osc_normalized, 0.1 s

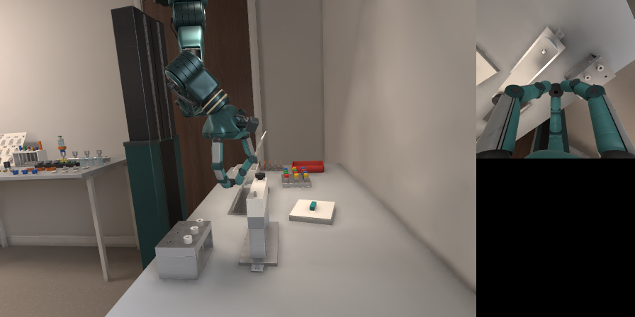R 297 -395 169, 0 0 -100, -94 -34 0, 18, tips 0 -17 152, 15 9 152, -15 9 151. Base. Camera 459 -938 317, -25 95 -18, 97 24 -7

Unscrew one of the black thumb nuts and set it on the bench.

[-0.052, 0.022, -0.037, 0.000, 0.000, -0.110, 0.95, 0.000, 0.000, 0.000, 0.000, 0.000, 0.000, 0.000, 0.000, 0.000, 0.000, 0.000, 0.000]
